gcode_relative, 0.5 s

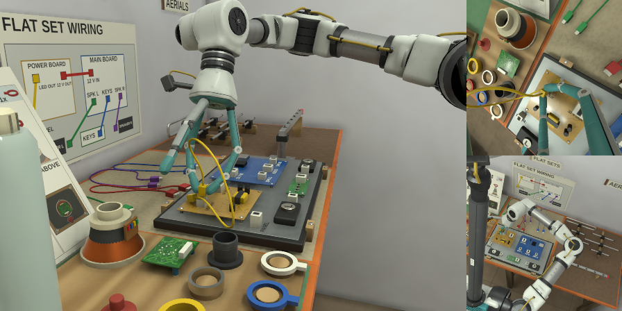R 567 123 806, -2 38 -93, -1 -93 -38, 93, tips 0 -138 177, 9 0 199, -11 4 200. Base. Camera 321 669 1042, 32 -90 -29, -94 -33 1

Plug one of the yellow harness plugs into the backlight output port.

G91 G1 X1.0 Y0.1 Z4.2 A0.0 B0.0 C0.0 S90.7
